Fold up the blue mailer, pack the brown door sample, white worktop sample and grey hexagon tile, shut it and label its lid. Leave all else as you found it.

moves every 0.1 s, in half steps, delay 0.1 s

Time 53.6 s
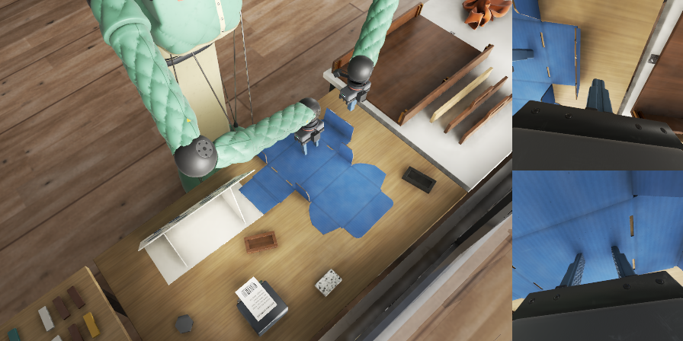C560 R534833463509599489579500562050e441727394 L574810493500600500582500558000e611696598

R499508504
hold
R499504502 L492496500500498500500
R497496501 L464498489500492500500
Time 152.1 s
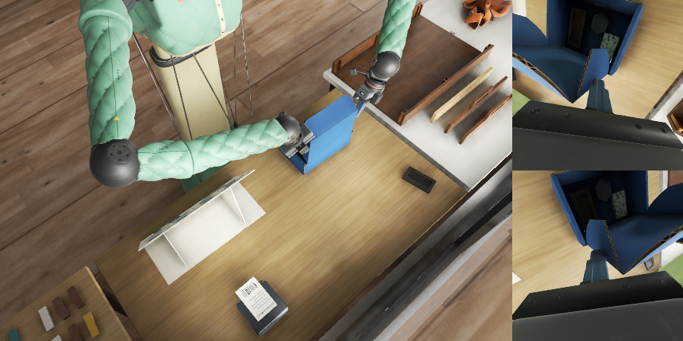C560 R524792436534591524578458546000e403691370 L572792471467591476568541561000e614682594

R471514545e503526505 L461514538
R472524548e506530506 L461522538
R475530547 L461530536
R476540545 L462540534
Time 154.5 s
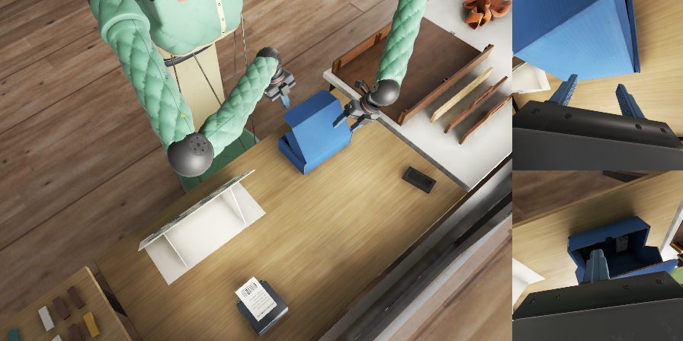C560 R514794487530593479579488560000e444713389 L558794459452588504587548510071e616685563

R513494510494500500500 L412480460501534504500e485512401
R496498499 L443486474501520503500
L476492490500508500500
hold
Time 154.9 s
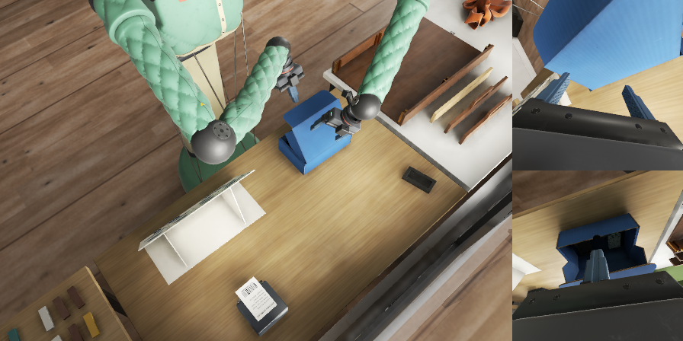C560 R520792490530591471579493560000e455712395 L541791451452586516586550490096e613686545

hold
hold
hold
R496496499
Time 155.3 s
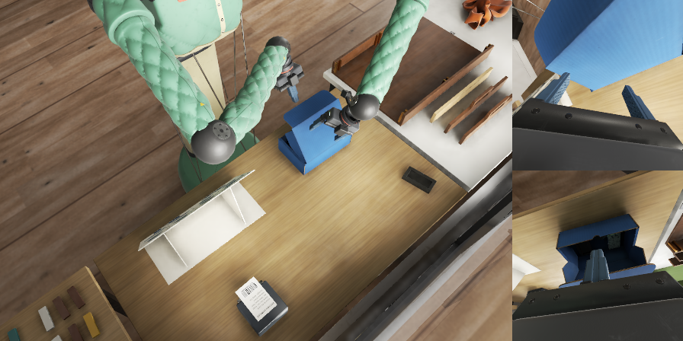C560 R520792491530591471579493560000e455712396 L542791452452586516586550489096e613686546

R494496500 L494496500
hold
hold
hold
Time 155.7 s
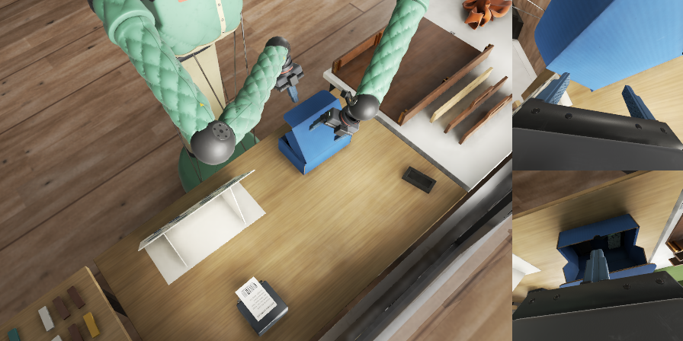C560 R519792491530591471579493560000e455712395 L541791451452586516586550489096e613686546

L500530500
L503564499499500502500
L503580499e488550477
L501574496e487542473
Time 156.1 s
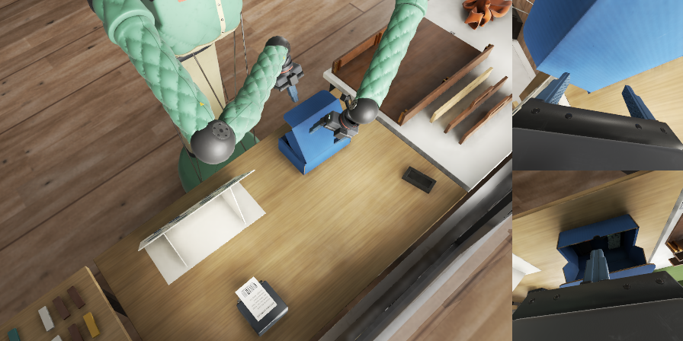C560 R519792491530591471579493560000e455712396 L542798452451586516586551489096e613691545

L499562497
R499500497499500497500 L497546501
R509520486487500490500 L497524501
R518544474476502484500e519512519
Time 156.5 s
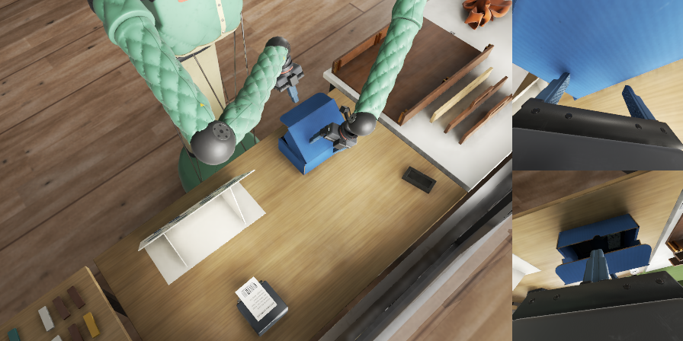C560 R520792491530591471579493560000e455712396 L542812451450585516585551489097e611697541

R521556473472502481500e524516524
R518554474476502482500e520518523
R515542478479500485500
R515530473483500486500
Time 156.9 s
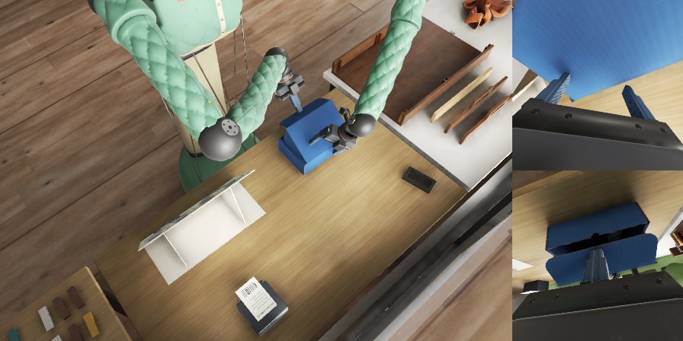C560 R524803485540580456579494561000e459716400 L542813451451586516585551489096e610698541

R517518474
R515514473497500497500
R510506482e497492495
hold
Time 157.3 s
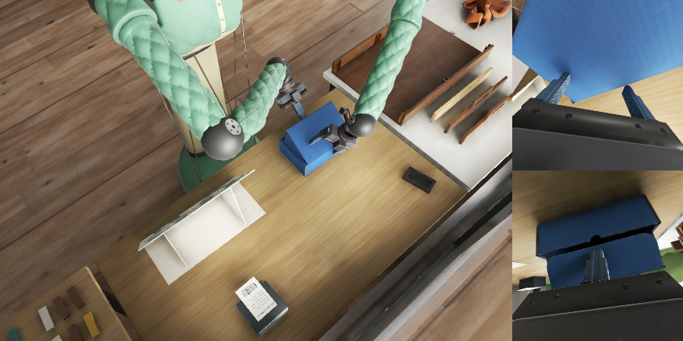C560 R528808480545574450579494561000e460717402 L542813451451586516585551489096e610698541

hold
hold
R501504496502500501500 L495508503
R501514496503502503500 L495516503
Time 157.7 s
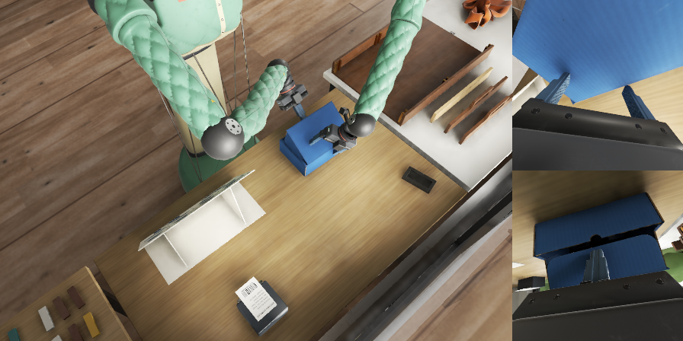C560 R528809479545574450579494561000e460717402 L542813451451586516585551489097e610698541

R498516499510502507500 L495520503
R494514505517500512500e481502486 L494520505
R494510506517498512500 L494520505500498500500
R489506507515498511500 L494520505
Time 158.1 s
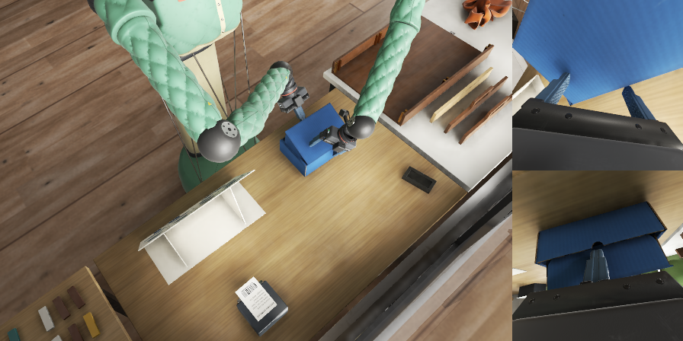C560 R528813480539581457579493561000e457718400 L543816450451586515586550488097e610700540

R475494513510500507500 L494518506
R455480515505500504510e485494487 L494514506
R430472503510500509500e464482468 L494516506
R411472483516500516518e434474448 L494518505
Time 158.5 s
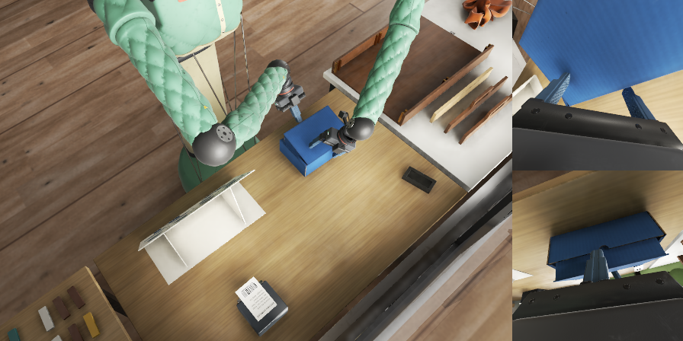C560 R522811482536585462579494561001e455718398 L543818450451586515585551489097e610701540

R402474472519500521500e417468436 L494520505
R403474470521500521509e414464440 L495516503
R403474470523500522500e410462445 L497514503
R405474470521502521509e409462449 L497512503
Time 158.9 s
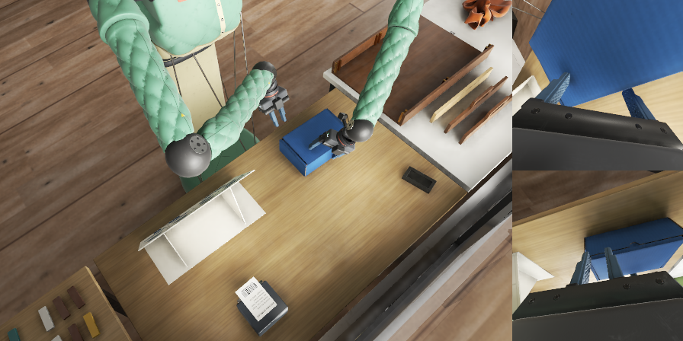C560 R502806476523594474580496560027e439712386 L542821451451586515585551489097e609703540

R404472472521502521500e408458452 L497510503
R410474474519500521500 L497502503
R444484485513500512500 L499480502e499492489
R478492495 L501458496499500497500
